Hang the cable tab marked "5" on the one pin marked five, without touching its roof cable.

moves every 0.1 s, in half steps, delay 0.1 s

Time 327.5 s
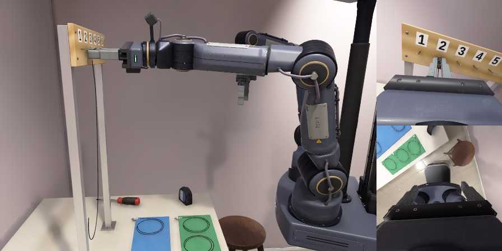C514 R553542522500600500534500594110e623497555 L437498429400500491491481598010e570503412

L508498502501500487500
L508498502501500483500
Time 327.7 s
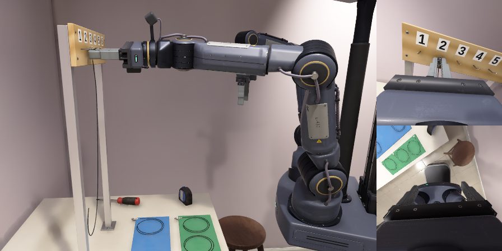C514 R553542522500600500534500594110e623497555 L437498429400502491491481598010e571502412

L509498500501500478500
L509500500502500477500
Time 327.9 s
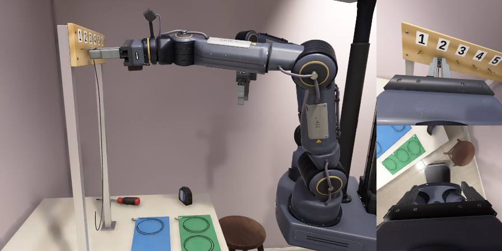C514 R553542522500600500534500594110e623497555 L438498429401508491489481598010e571502412

L508500502503500475500
L507498503502500477500
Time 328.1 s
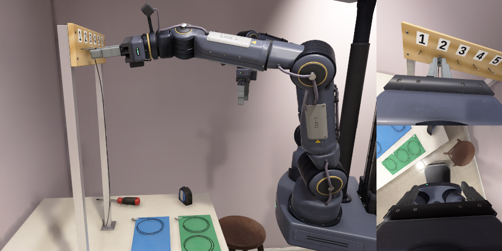C514 R553542522500600500534500594110e623497555 L438498429402516491488482598010e570503412

L507498503501500478500
L510496502502500481500
